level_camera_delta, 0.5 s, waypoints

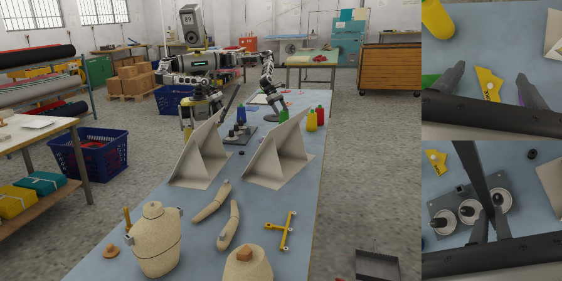R 45 538 1797, 47 84 -27, -51 1 -86, 13. L 396 564 1823, 43 83 -36, -65 0 -76, 88. Base. Camera 712, -2 37 93, 100 6 0

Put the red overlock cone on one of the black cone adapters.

R629520531475482450487 L628499586492489490500 B500500500
